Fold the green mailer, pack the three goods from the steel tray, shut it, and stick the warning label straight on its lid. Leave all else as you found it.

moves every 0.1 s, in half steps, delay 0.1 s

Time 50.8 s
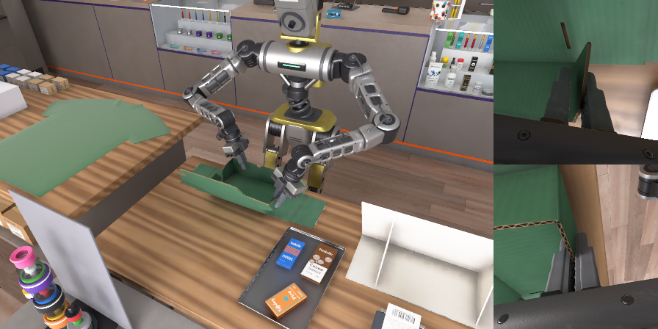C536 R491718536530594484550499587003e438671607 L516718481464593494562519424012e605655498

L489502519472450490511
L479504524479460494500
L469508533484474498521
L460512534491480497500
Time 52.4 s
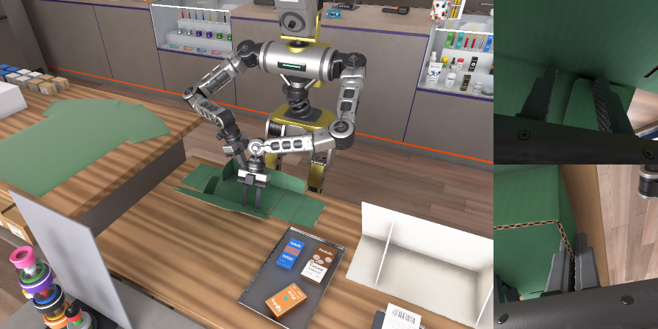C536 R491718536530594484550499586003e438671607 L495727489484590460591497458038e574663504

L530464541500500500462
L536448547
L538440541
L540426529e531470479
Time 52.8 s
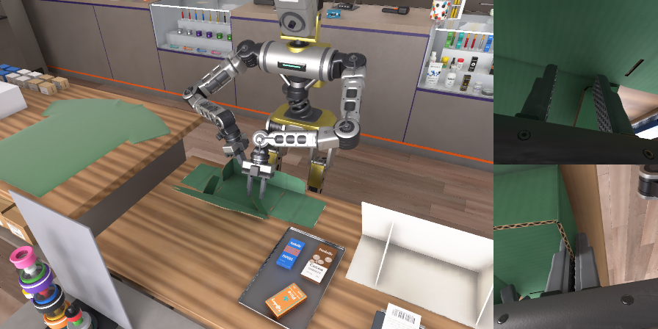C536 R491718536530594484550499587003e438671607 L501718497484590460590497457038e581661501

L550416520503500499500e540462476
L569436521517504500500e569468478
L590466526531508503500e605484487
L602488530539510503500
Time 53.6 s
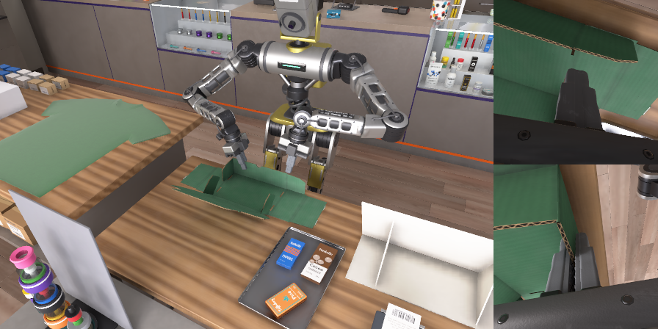C536 R491718536530594484550498587003e438671607 L537704510478598500586519452000e623653502

L544560514519506500500
L519578507
L505578498
L490550475499500497500
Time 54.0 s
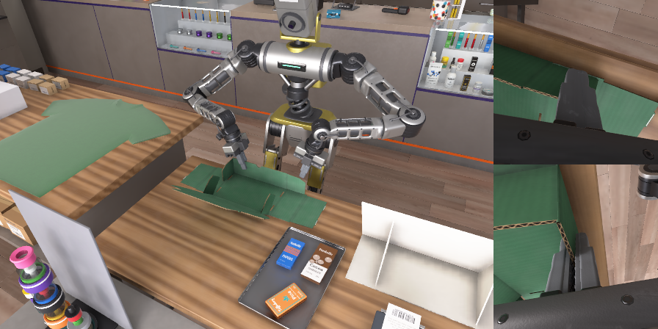C536 R491718536530594484550499587003e438671607 L545717512478597513584526452000e629657506

L475518451498500495500e465504485
L459500447496500492500e447500477
L450498456494500492500
L440498472493500491500
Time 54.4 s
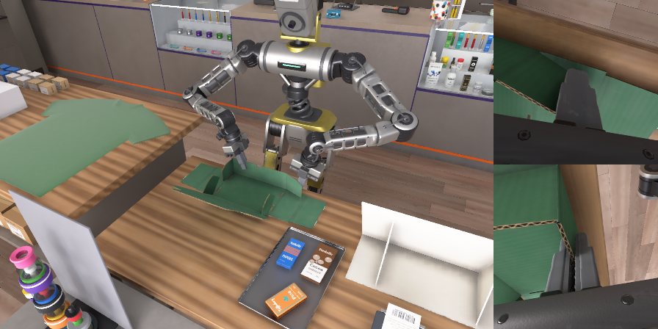C536 R491718536530594484551499586003e438671607 L539722503482598511585521451000e618659502

L435498487493500491500
L433500504496500494500
L436500518497498497500
L445500534
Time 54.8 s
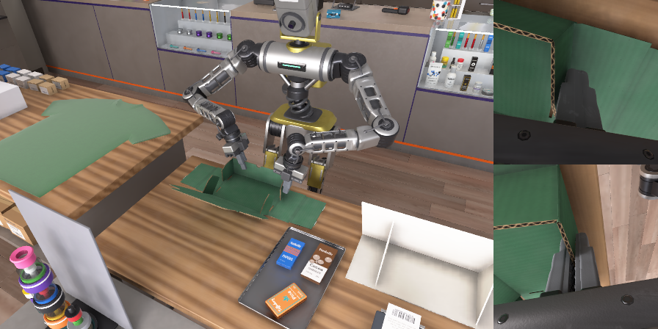C536 R491718536530594484550499586003e438671607 L525722502488599507586514451000e602661500

L453500547500500500500
L470500559
L485500560
L495500538e491502501
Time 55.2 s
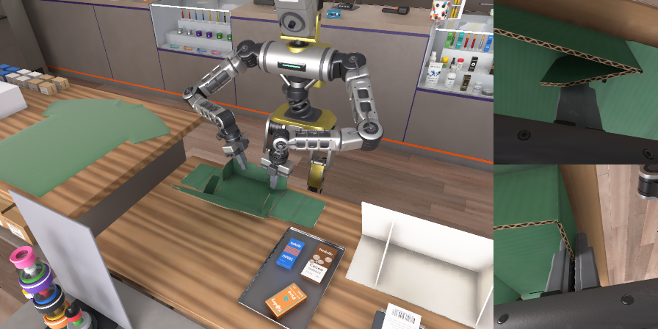C536 R491718536530594484550499587003e438671607 L516721512488599507586514451000e594664501

L499500510
L491492478
L485480454
L488446457
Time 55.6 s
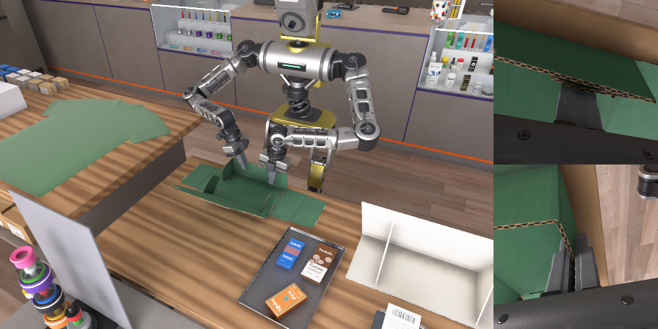C536 R491718536530594484550498587003e438671607 L515720512488599507586514451000e593662500

L497416471500502500500
L502414477498508499500
L504432478496518499540
L502458482494532498540
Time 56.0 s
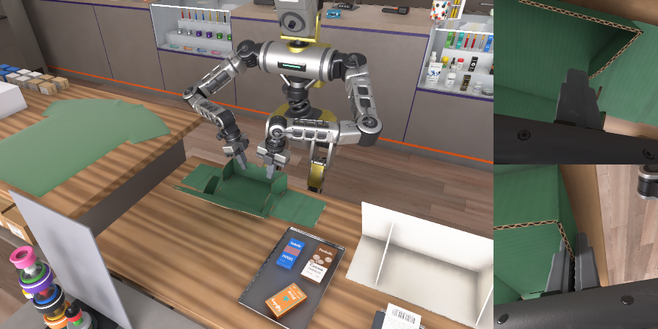C536 R491718536530594484550499587003e438671607 L514704506488599507584513447000e592655497

L502478484494544498540
L501490485492548497540
L502492484492548497540e493482495
L502490484492548497530e491478495
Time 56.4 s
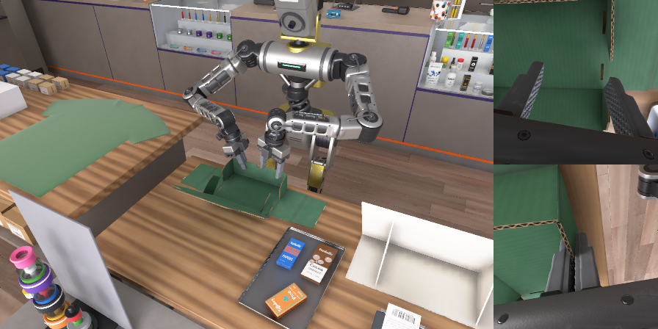C536 R491718536530594484550498587003e438671607 L514699502492600505562509422089e591651496

L502490484492550499500
L502492484492550499500
L502492482492548497500
L502492484492548497500
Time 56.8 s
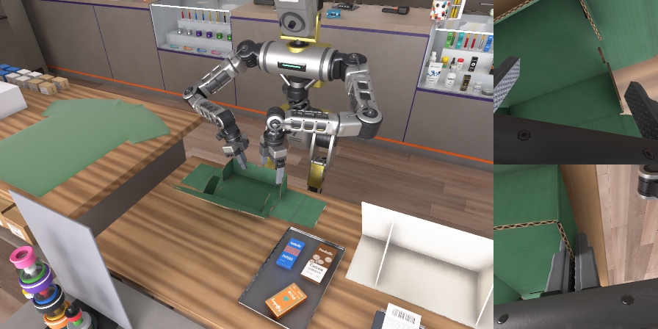C536 R491718536530594484550499587003e438671607 L515697498494600502530503405108e590648495

L500494483492548497500
L500500481492548497500
L500506477492548497500
L499516472492550499500
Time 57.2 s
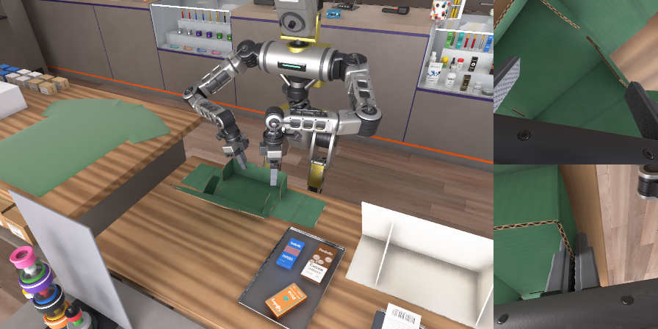C536 R491718536530594484550499587003e438671607 L515697495496600498494498400108e589646495

L498526470492550499500
L499530468492548497500
L498528470492544497500
L500518481496528499500
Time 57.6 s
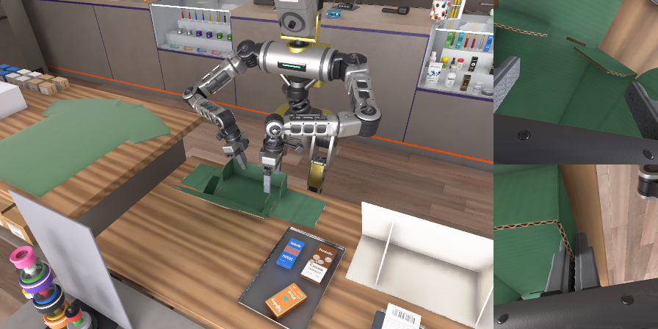C536 R491718536530594484550499587003e438671607 L515702488496600494458493410108e589647495

hold
hold
hold
L501520503503502497500e496500501
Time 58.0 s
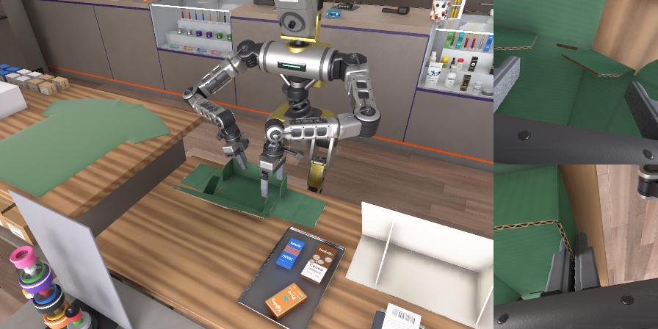C536 R491718536530594484550499587003e438671607 L515704486496600493451492413108e589647495

L502536505508502496500
L507528511
L510510519500500500488
L512504519497500501500
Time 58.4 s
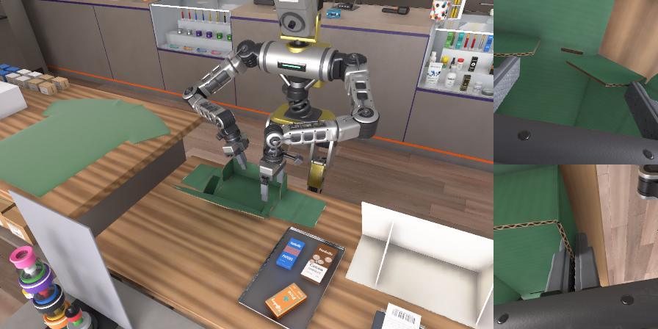C536 R491718536530594484550498587003e438671607 L516708488497600496450495414109e589648495

L511504517498500499481
L510506512500500500500
L509506512500500500488
L508508513500500500500
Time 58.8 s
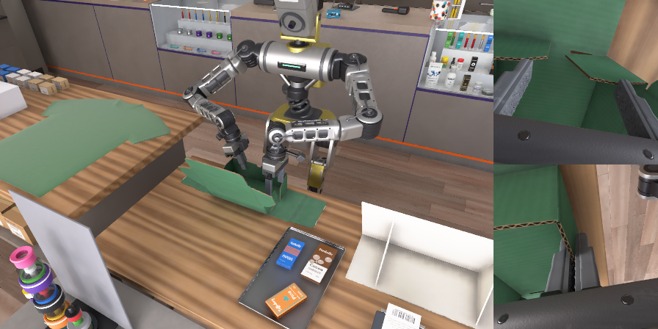C536 R491718536530594484550499587003e438671607 L518709491496600494450493414073e592649495

L507508511500500500488
L507508511503500499500
L507510511505500498490
L507512511508500494500
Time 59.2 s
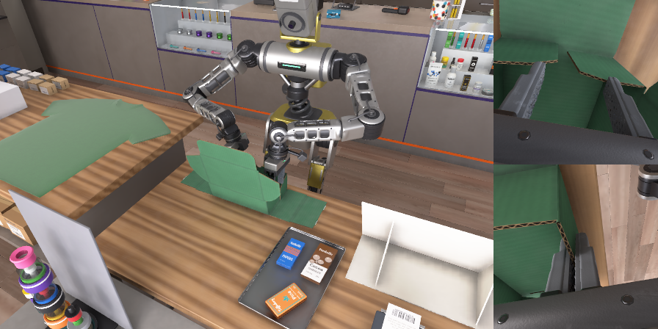C536 R491718536530594484550499587003e438671607 L519710494497600495450494414051e593650495

L507512511508500494496
L504514506508500496500
L501516504505500498505
L491518507
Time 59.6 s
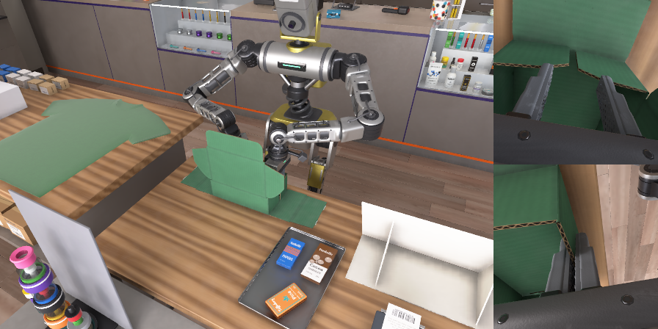C536 R491718536530594484550499587003e438671607 L520711496499600500449499414046e592651496

R500500500503500499525 L481520510501500498500
L484520509
hold
hold
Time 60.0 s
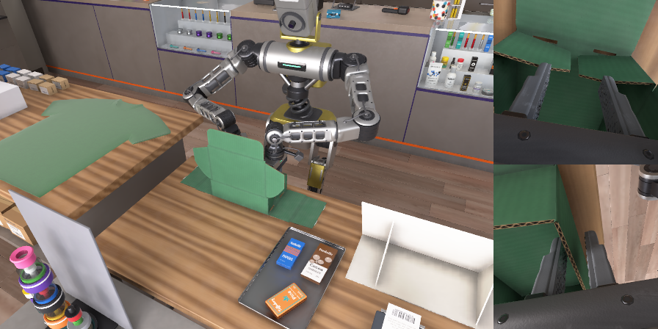C536 R491718536530594484550498586028e438671607 L517711498500600499449499414050e589651496

R496492499
R481454506
R464418512502506501500
R445430516508530501500
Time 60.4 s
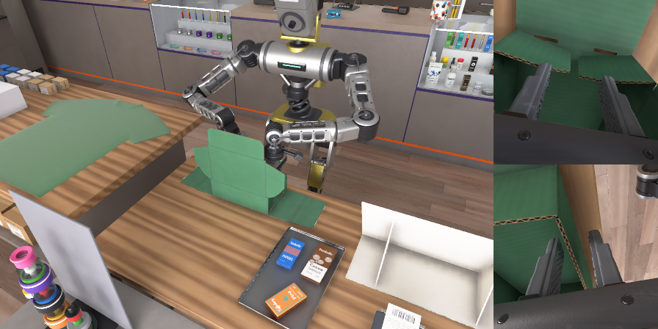C536 R489711537530594484551498586028e435666608 L517711498500600500449499414050e589651496

R430462517514556503500
R422480517518568504500
R419484518517570506472 L501518498500500500507
R417488517517570506500
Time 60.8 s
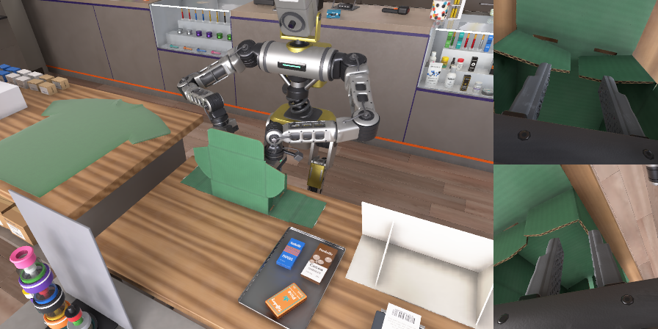C536 R474703541521596483581493558028e431661615 L517711498500600500449499414050e589651496

R418494515517570506500
R412506515518570504500 L505522498
R405516515518570504500
R400534513517568506500
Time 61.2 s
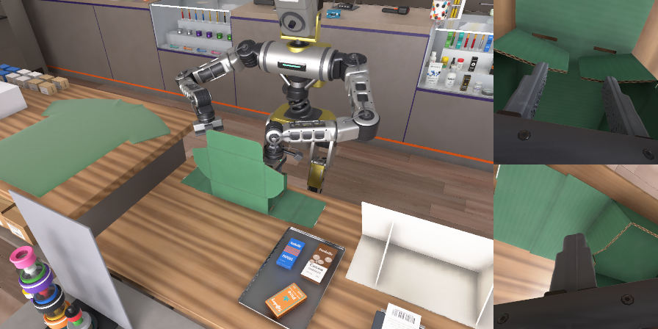C536 R455702545509599488599492508000e429657621 L517711498499600499449499414056e589651496

R397548510517566506500
R394556511517564506500
R403554510515558505500e501502492
R440534506509536503500
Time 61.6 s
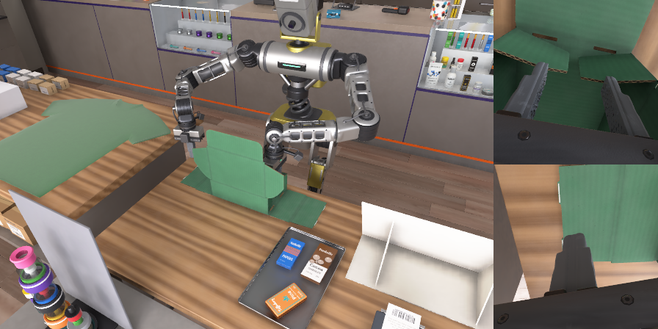C536 R432712548501600498591498459000e430658621 L517711498499600499449499414056e589651496

R479512499
hold
hold
hold
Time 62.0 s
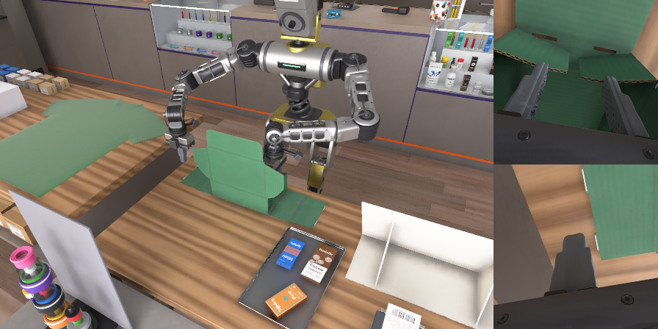C536 R427715549500600500586500449000e430658620 L517711498499600499449499414056e589651496

hold
hold
R499502496
hold
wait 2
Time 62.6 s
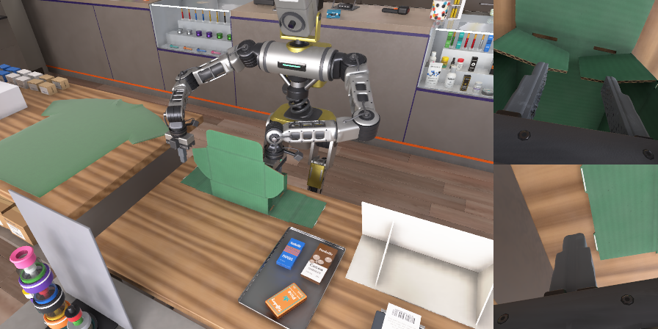C536 R427715548500600500586500450000e430658620 L517711498499600499449499414056e589651496

R499538497
R498574495
R499574497
R501548496
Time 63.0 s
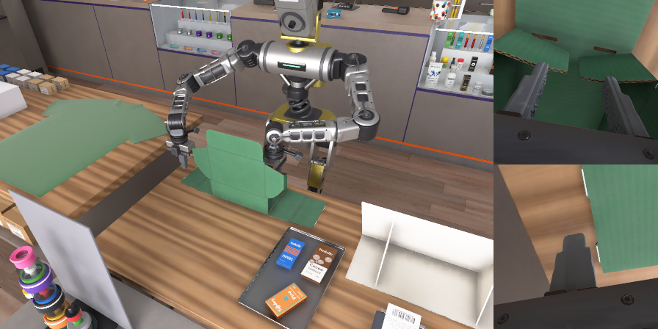C536 R427727548500600501586500450000e432662619 L517711498499600499449499414056e589651496

R509524493
R514510490
R515502488500502500500
R514500490
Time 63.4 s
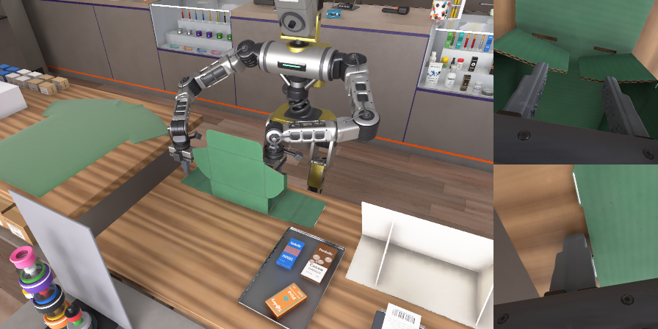C536 R430730546500600500586500449000e433664617 L517711498499600499449499414056e589651496

R509496493
R506492496
R506484494
R506474494
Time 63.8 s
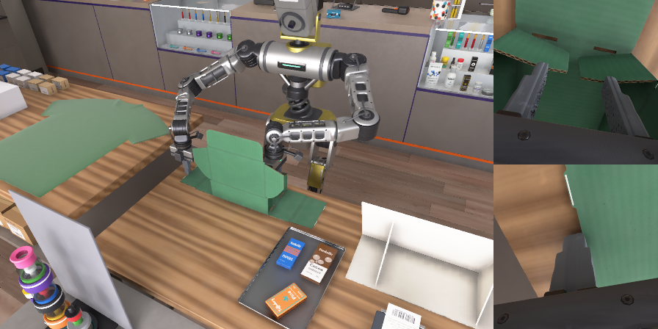C536 R430728546499600501586501449000e432664617 L517711498499600499449499414056e589651496

R510466491
R515460488
R522458485494498492500
R531458479491498484500
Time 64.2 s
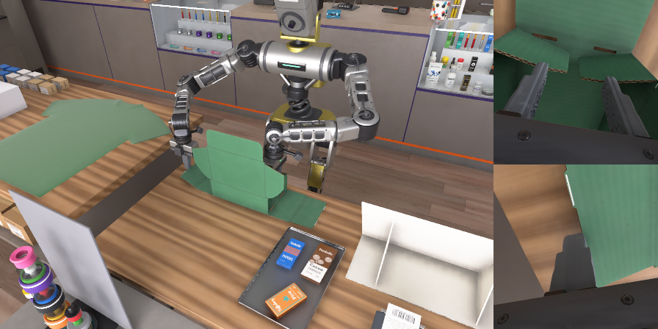C536 R432720545501600500586499449000e431662617 L517711498499600499449499414056e589651496

R539462474488500479500
R549472469487500478500
R565490460485500476500
R574508454486498474500
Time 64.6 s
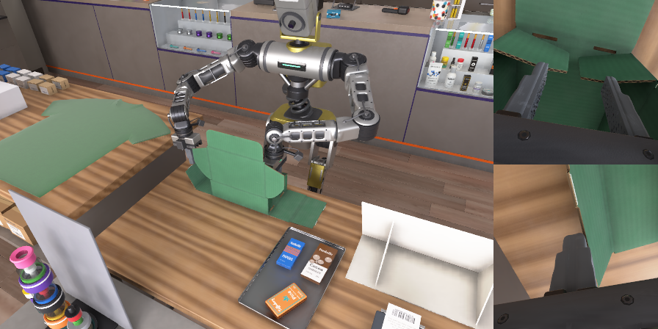C536 R442713539516598491584481450000e432662616 L517711498499600499449499414056e589651496

R549508469490500481500
R517504487
hold
hold
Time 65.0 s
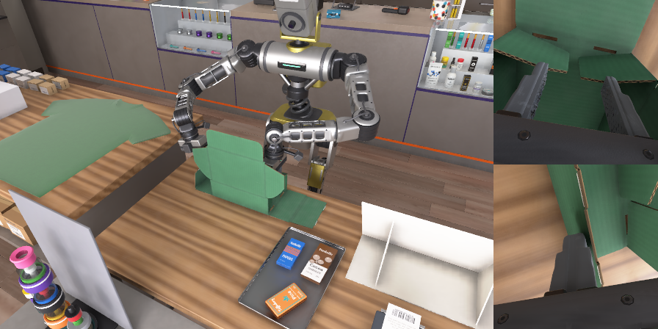C536 R448714536524596486583472451000e433665615 L517711498499600499449499414056e589651496

hold
R501526498499500497500
R499550497498500495500
R496556501498500495500
R493548502
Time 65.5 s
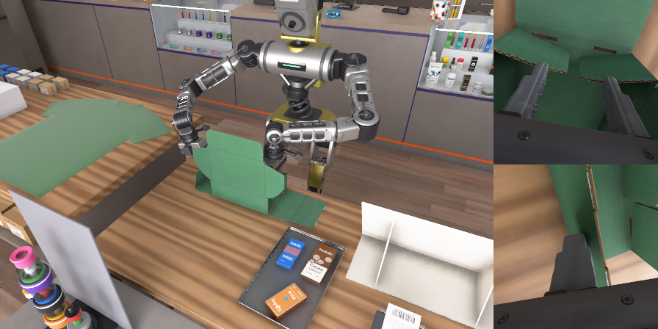C536 R448720536526595485582470451000e434667616 L517711498499600499449499414056e589651496

R495532502
R500514500
R505490498499500497500
R511468493496500492500e492486504
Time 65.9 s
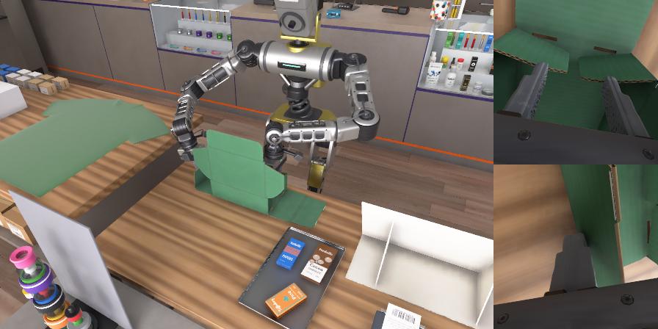C536 R447725536526595484582469451000e434668617 L517711498499600499449499414056e589651496

R517448487495498490500
R525442483494498487516
R531444479491500484500
R533454478488500481532
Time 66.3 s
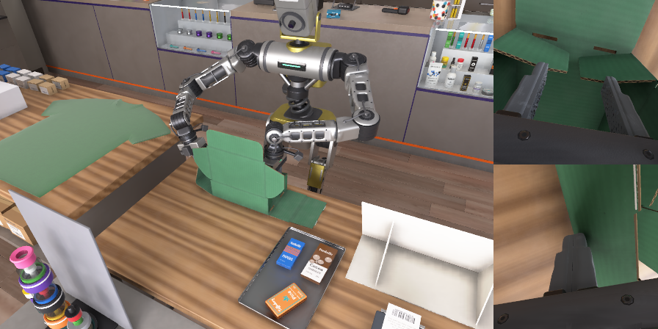C536 R451714534534592481579461453016e433665617 L517711498499600499449499414056e589651496

R535464474481502476500
R536476470476504472528
R537494467472508471500
R540512466472510471510
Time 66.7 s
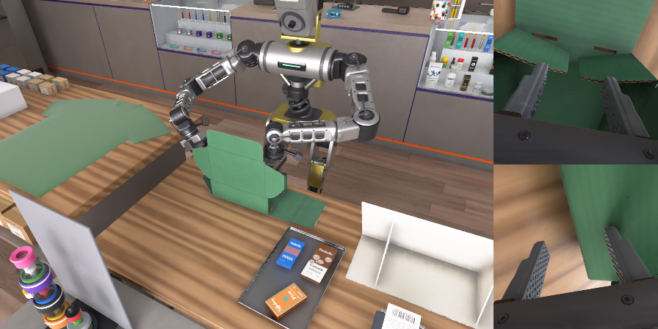C536 R458707529549580467569441459072e435668620 L517711498499600499449499414056e589651496

R541522468476510479500
R539526469483510489500
R534526472492510506500
R526522475500510517497
